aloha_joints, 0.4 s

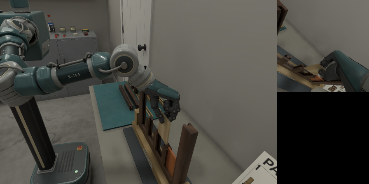R joints 48 71 -30 73 68 -62 -17, 585 -573 245, 7 -24 -97, 99 9 5, 1, tips 15 38 124, 24 53 126, 6 55 125, -10 43 56, -22 42 51. Torso joints 746. Base. Camera 425 -944 571, 17 85 -51, 98 -19 1
[0.845, 1.245, -0.526, 1.267, 1.195, -1.089, -0.302, 0.01, 0.015, 0.038, 0.124, 0.024, 0.053, 0.126, 0.006, 0.055, 0.125, -0.010, 0.043, 0.056, -0.022, 0.042, 0.051, 0.746, 0.000, 0.000, 0.000]

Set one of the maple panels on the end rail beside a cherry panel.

[0.832, 1.246, -0.526, 1.270, 1.196, -1.078, -0.300, 0.00, 0.018, 0.052, 0.119, 0.022, 0.044, 0.122, 0.006, 0.049, 0.123, -0.011, 0.043, 0.055, -0.021, 0.041, 0.052, 0.746, 0.000, 0.000, 0.000]
